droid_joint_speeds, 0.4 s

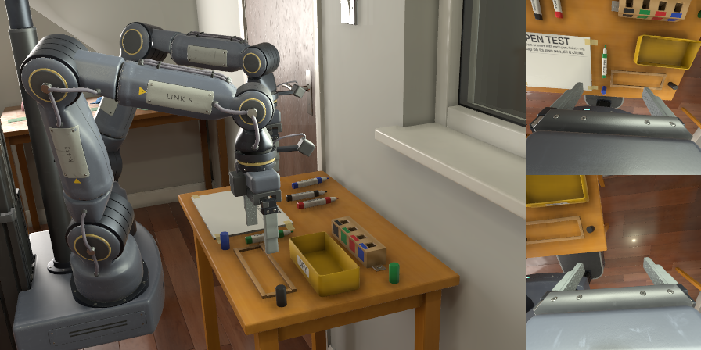R joints 20 -4 0 102 -19 76 -16, 329 -395 202, 0 0 -100, 0 -100 0, 110. L joints -42 40 0 70 -15 84 45, 441 -67 221, 0 0 -100, 0 -100 0, 110. Torso joints 412. Base. Camera 86 -1306 645, 25 91 -34, 96 -29 -6

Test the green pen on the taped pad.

[-0.14, 0.49, 0.11, -0.32, -0.05, -0.16, 0.31, 0.45, -0.15, -0.20, -0.19, 0.95, -0.43, -1.08, 0.38, 0.36, 0.000, 0.000, 0.000, 0.000]
